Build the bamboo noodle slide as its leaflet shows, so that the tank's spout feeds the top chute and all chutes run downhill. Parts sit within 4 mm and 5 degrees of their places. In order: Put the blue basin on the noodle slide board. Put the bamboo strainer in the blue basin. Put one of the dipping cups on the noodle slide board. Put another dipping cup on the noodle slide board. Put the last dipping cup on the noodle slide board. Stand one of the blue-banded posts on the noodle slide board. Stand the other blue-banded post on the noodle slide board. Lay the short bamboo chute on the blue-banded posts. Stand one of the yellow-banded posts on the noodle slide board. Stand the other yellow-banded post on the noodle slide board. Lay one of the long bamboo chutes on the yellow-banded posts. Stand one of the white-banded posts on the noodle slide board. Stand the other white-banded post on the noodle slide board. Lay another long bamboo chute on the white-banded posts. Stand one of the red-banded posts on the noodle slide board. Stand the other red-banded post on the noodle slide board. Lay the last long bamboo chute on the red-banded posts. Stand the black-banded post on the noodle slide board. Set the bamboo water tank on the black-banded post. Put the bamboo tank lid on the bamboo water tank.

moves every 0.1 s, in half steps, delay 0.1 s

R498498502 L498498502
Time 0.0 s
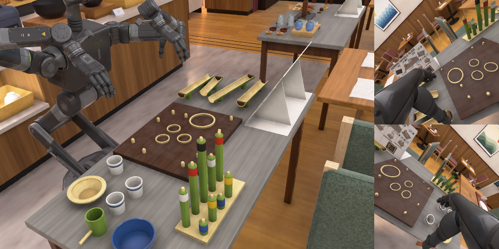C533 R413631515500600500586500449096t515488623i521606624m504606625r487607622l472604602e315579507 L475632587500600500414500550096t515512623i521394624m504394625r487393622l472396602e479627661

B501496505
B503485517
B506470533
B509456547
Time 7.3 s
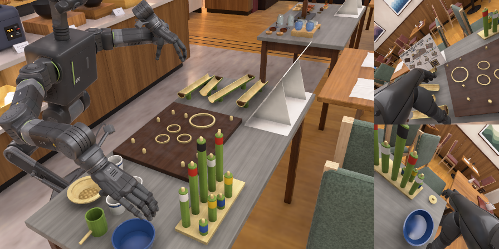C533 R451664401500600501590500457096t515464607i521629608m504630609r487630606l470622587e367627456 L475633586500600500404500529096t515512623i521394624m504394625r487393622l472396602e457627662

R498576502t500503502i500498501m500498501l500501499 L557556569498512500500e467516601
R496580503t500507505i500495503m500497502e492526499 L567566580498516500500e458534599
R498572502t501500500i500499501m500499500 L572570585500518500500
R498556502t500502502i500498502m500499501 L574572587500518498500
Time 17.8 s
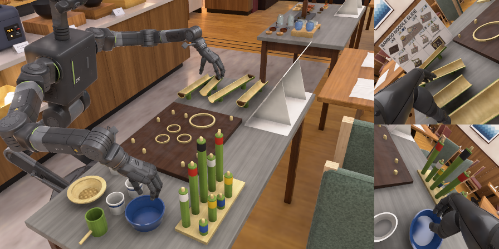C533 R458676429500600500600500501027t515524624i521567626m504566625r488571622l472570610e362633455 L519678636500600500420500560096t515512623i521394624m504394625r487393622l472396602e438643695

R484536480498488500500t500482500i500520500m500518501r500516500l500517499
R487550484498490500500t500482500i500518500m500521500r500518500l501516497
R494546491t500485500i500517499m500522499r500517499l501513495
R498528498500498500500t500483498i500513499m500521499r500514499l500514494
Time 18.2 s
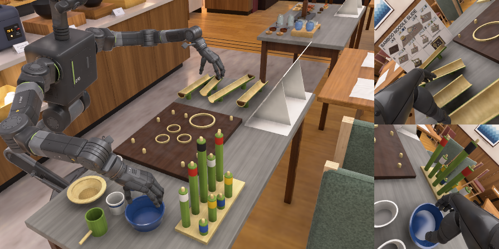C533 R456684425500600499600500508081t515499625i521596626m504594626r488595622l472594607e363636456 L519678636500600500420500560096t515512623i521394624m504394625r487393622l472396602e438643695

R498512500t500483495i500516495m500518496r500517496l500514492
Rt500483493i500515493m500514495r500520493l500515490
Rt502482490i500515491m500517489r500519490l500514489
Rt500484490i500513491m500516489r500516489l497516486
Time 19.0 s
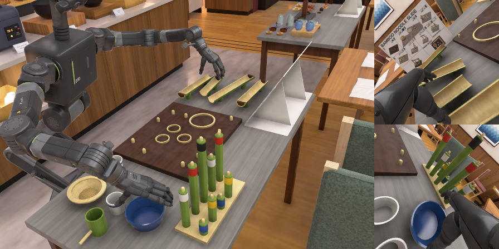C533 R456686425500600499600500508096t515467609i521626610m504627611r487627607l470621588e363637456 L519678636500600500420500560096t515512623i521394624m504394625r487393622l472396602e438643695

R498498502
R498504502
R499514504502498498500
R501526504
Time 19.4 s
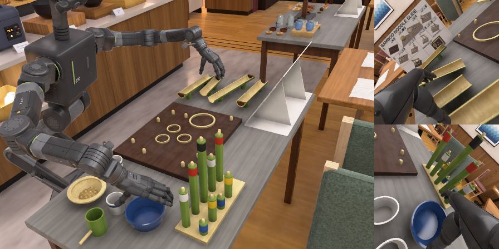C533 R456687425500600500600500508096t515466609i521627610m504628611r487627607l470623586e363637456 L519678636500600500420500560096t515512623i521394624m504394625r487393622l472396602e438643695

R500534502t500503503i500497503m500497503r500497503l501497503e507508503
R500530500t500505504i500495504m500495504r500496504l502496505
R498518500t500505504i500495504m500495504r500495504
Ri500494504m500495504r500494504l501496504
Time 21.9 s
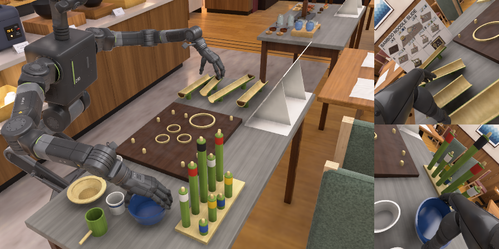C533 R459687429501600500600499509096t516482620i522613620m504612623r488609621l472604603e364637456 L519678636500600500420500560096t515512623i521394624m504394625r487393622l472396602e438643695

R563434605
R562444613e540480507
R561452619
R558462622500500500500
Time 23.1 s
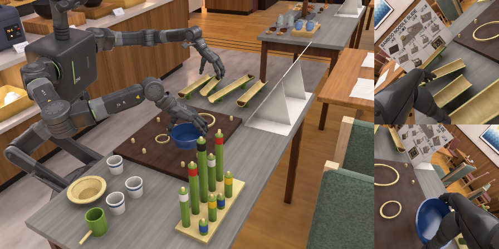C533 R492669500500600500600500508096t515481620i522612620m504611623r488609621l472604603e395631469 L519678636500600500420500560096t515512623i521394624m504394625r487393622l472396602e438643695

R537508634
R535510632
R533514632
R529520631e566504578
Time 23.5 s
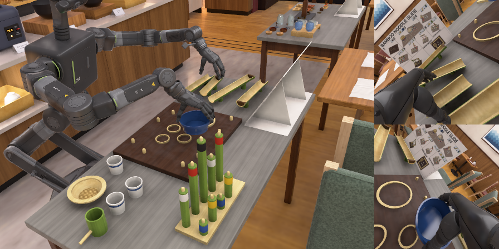C533 R499672526500600500600500508096t515481620i522612621m504611623r488609621l472604603e408633481 L519678636500600500420500560096t515512623i521394624m504394625r487393622l472396602e438643696

R527526631e563506584
R525530620e555508584
R520532606e546514579
R514534581
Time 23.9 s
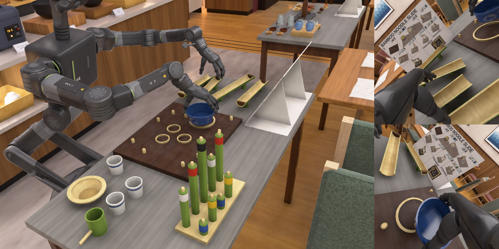C533 R505678549499600500600501508096t515481620i522612621m504611623r488609621l472604603e419634497 L519678636500600500420500560096t515512623i521394624m504394625r487393622l472396602e438643696

R508534556t498509502i498488504
R503526530
R500512512
hold
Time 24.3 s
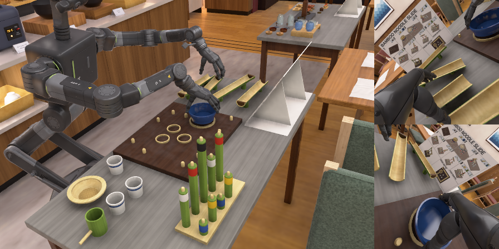C533 R506684557500600500600500508096t515481620i522612621m504611623r488608621l472604603e421637503 L519678636500600500420500560096t515512623i521394624m504394625r487393622l472396602e438643696

R496496499
R496496499500502500500
hold
hold
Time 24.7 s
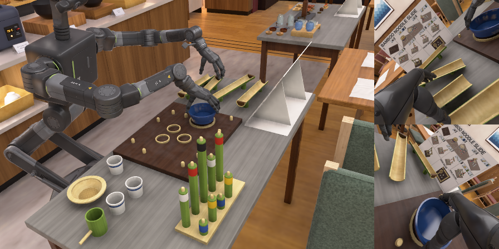C533 R506684557500600500600500508096t515481619i522612621m504611623r488608621l472604603e421637503 L519678636500600500420500560096t515512623i521394624m504394625r487393622l472396602e438643696

hold
hold
hold
R498494498
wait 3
R495496497
R493496497498500500500
R492498499498500502500
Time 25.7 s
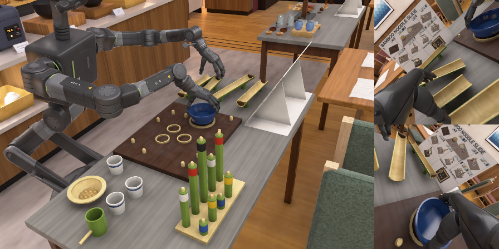C533 R506684557500600500600500508096t515481619i522612621m504611623r488608621l472604603e421637503 L519678636500600500420500560096t515512623i521394624m504394625r487393622l472396602e438643696

R494498501
R496500501
R498504498
R498508498
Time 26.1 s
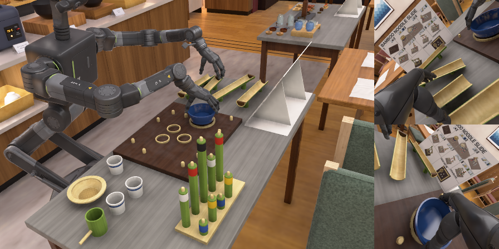C533 R505684557498600499600502508096t515481619i522611621m504611623r488608621l472604603e421637503 L519678636500600500420500560096t515512623i521394624m504394625r487393622l472396602e438643696

R498508498
R498508498
R498508498
R498508498
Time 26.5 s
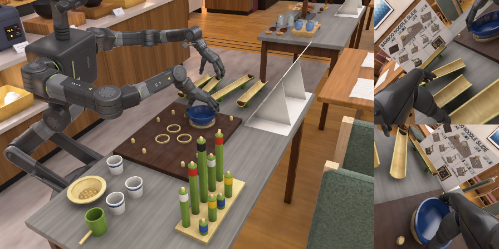C533 R505687557498600499600502508096t515481619i522611621m504611623r488608621l472604603e421638503 L519678636500600500420500560096t515512623i521394624m504394625r487393622l472396602e438643696

R498504498
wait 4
R496498499t499506502i499492503m500496501r501495501
Rt500501500i500499500m500499500r500499500
Rt500499499i500501499m500501499r500501500
R498498500t499499499i500501499m500501499r500502499l500502499
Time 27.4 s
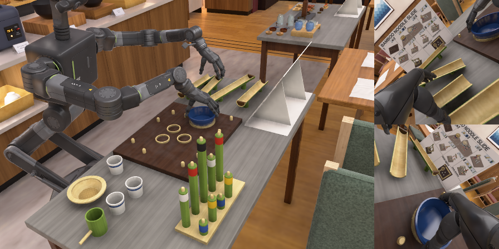C533 R505688557499600499600501508096t516480619i522613620m504611623r488609621l472604603e421639503 L519678636500600500420500560096t515512623i521394624m504394625r487393622l472396602e438643695

Rt499498499i500502499m500502499r500502499l500503498
Rt499498498i500502498m500503498r500503498l500504497
Rt500494496i500507495m500508494r500510493l501506495
Rt500493495i499509494m500510493r500508494l500512491
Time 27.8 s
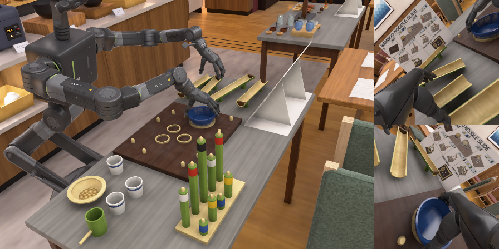C533 R505688557498600499600502508096t515477617i522615618m504614621r488612619l473605601e421639503 L519678636500600500420500560096t515512623i521394624m504394625r487393622l472396602e438643695

Rt498495497i499506496r500507495
Rt500498498r500506496
Rm500501499l499504496
Rl499504496
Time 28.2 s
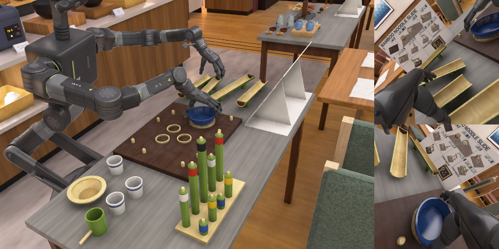C533 R505688557498600499600502508096t515470613i521622613m504624615r487622612l472616594e421639503 L519678636500600500420500560096t515512623i521394624m504394625r487393622l472396602e438643695

R498490498i500501500
R498468498
R492442491500502500500
R484418476502510500500e496458478
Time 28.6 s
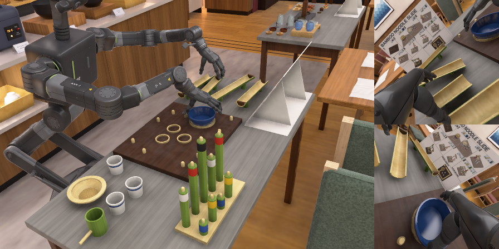C533 R505685557498600499600502508096t515471613i521623613m504624614r487624611l472618592e421637502 L519678636500600500420500560096t515512623i521394624m504394625r487393622l472396602e438643695

R468416455500518500500e485456458
R443432431500522498500e468466432
R422458412500524500500e450484413
R408482404500524500500e437496407
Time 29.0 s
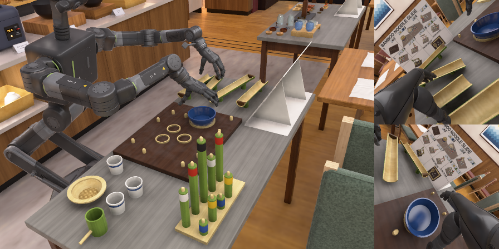C533 R498671548499600500600501496096t515471613i521623613m504624614r488624611l472618591e415631490 L519678636500600500420500560096t515512623i521394624m504394625r487393622l472396602e438643695

R404496403500524500500e430502411
R403510407500524500500e425508420
R403518407500526502500e420512425
R403522411500526502500e415512430
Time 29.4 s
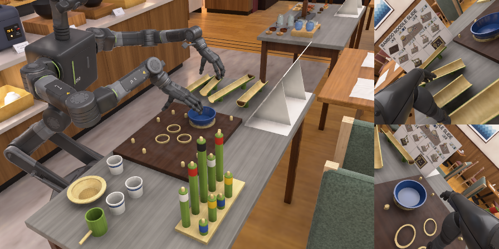C533 R483670532500600500598500482096t515471613i521623613m504624614r488624611l472618591e405631477 L519678636500600500420500560096t515512623i521394624m504394625r487393622l472396602e438643695

R403526411500524502500e409512434
R401532412500524502500e402510438
R406532417500524500500
R419530429500522500500
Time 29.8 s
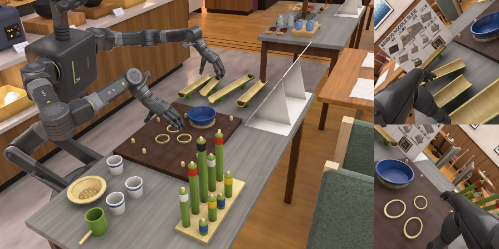C533 R462676513500600500593500464096t515471613i521623613m504624614r488624611l471618591e382634462 L519678636500600500420500560096t515512623i521394624m504394625r487393622l472396602e438643695

R433524441500516500500
R447520454500512502500
R464512470500508502500
R481506485
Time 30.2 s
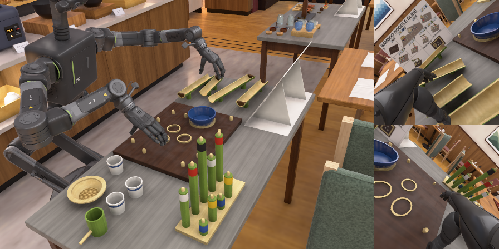C533 R450681502500600500589500454096t515471613i521623613m504624614r488624611l471618591e370635457 L519678636500600500420500560096t515512623i521394624m504394625r487393622l472396602e438643695

R493502495500502500500
hold
hold
hold
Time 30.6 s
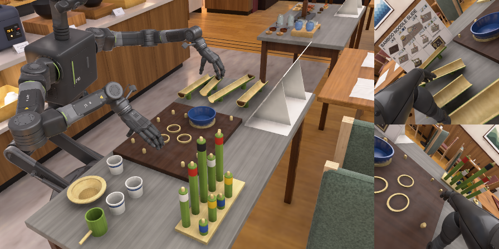C533 R449682501500600501588500453096t515471613i521623613m504624614r488624611l471618591e369635457 L519678636500600500420500560096t515512623i521394624m504394625r487393622l472396602e438643695

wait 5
R500494500 L498492500
R498480500e499508506 L498478500e499500492
R498460500498500498500e494510513 L498456500500500498500e495492485
R496444501e491506518 L496440499e494482479
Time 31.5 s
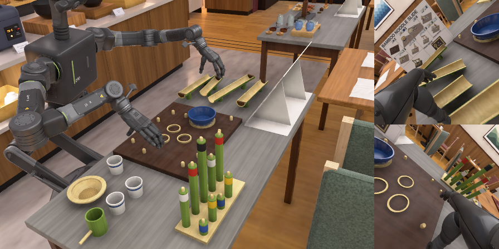C533 R449678502500600500588500453096t515471613i521623613m504624614r488624611l471618591e369636458 L519674636501600500420501560096t515512623i521394624m504394625r487393622l472396602e438643694

R496438501e493498519 L496436501e494472477
R498444500e493494519 L498444500e496470476
R500450500e493490519 L500450500e496468476
R500456500e494492521 L500456500e496470476
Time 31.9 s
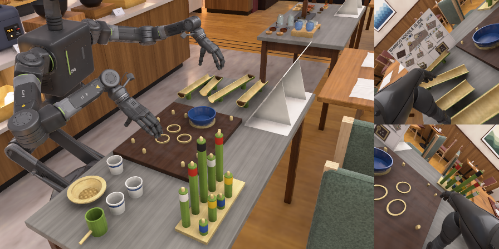C533 R449668502501600500588499453096t515471613i521623613m504624614r488624611l471618591e368635461 L519664636501600500420501560096t515512623i521394624m504394625r487393622l472396602e437639691

R500462500e492496524 L500464500e494472477
R500478500500500502500e492510524 Le494484479
R498494500e497516519 L498494500500500502500
R498502500e499516508
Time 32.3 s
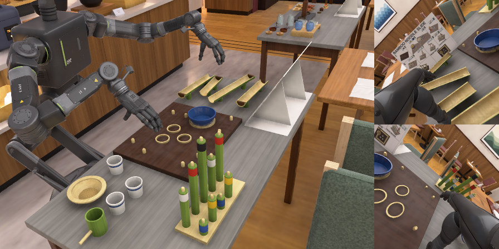C533 R449663502500600500588500453096t515471613i521623613m504624614r488624611l471618591e366635466 L519659636500600500420500560096t515512623i521394624m504394625r487393622l472396602e435634686

hold
hold
hold
R490508479t500496497i500503497m500504497r500504497l499504496
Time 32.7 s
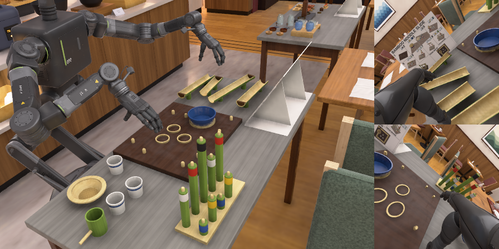C533 R449663502500600500588500453096t515471613i521623613m504624614r488624611l471618591e366636466 L519659636500600500420500560096t515512623i521394624m504394625r487393622l472396602e435634686

R483524458500498500500t500494495i500506495m500506495r500506495
R466540431502492500500i500505495r500505495l499504495
R448548414502486498500t500497497l499503496
R428548403500482498500 L498496498
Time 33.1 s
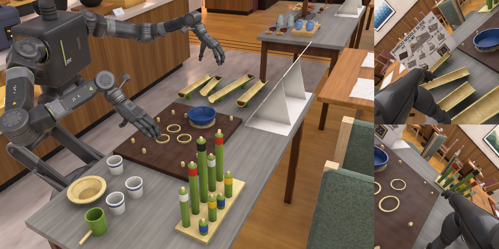C533 R444670491500600500590500457096t515465608i521628608m504629610r487630605l470622587e353633461 L519659636500600500420500560096t515512623i521394624m504394625r487393622l472396602e435634686

R414546401500480498500
R407540407500478500500
R401538410500478500500
R396534415500480500500
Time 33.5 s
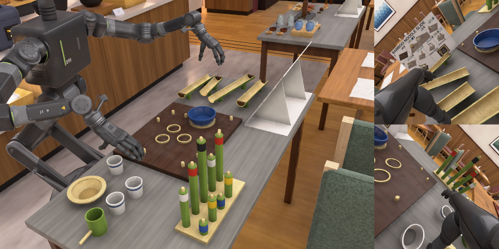C533 R427679472500600500596500471096t515464607i521629608m504630609r487630605l470622587e329616457 L519659636500600500420500560096t515512623i521394624m504394625r487393622l472396602e436634686

R393532419502480498500
R402526428502484498500
R415524442502490498500
R436524458500496500500
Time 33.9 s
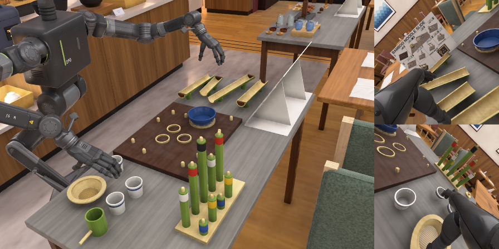C533 R408684458501600500598499481096t515464607i521629608m504630609r487630605l470622587e318594459 L519659636500600500420500560096t515512623i521394624m504394625r487393622l472396602e436634686

R457524475
R478516488e492500501
Re494504501
hold
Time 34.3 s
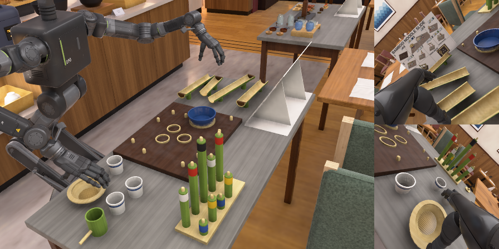C533 R402688454501600500598499482096t515464607i521629608m504630609r487630605l470622587e316592460 L519659636500600500420500560096t515512623i521394624m504394625r487393622l472396602e435633686

hold
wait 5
R500498502
hold
hold
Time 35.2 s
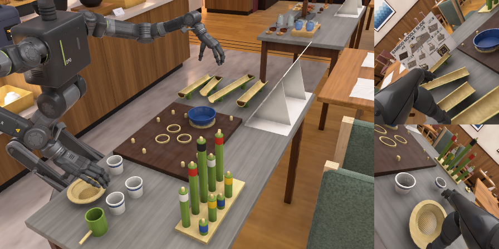C533 R402688455500600500598500482096t515464607i521629608m504630609r487630605l470622587e316592460 L519659636500600500420500560096t515512623i521394624m504394625r487393622l472396602e436634686

R500506502
R502514502500498500500
R502526502
R500532502t500503503i500498502m500496503r500498502l501496504
R498530502t500505505i500496504m500494505r500495504l501494506
